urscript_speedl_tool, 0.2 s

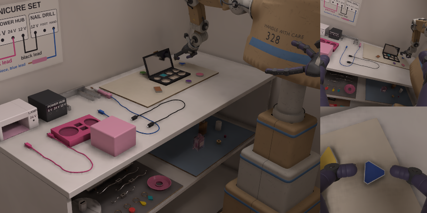R 148 800 2218, -31 73 61, 90 0 44, 42, tips 0 -30 130, 0 29 131. L 387 423 1210, -70 7 71, 64 -38 66, 126, tips 0 75 146, 0 -74 147. Base. Camera 845, 1 45 90, 100 -3 0

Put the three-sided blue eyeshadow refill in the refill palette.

speedl(in_tool([0.000, 0.001, -0.002, 0.00, 0.00, 0.00]), a=5) # right
rq_move(169) # right
set_thumb([0.000, 0.000, 0.000]) # right
set_index([0.000, 0.000, 0.000]) # right
speedl(in_tool([0.000, 0.000, 0.000, 0.00, 0.00, 0.00]), a=5) # left
rq_move(0) # left
set_thumb([0.000, 0.000, 0.000]) # left
set_index([0.000, 0.000, 0.000]) # left
set_base([0.000, 0.000, 0.00])
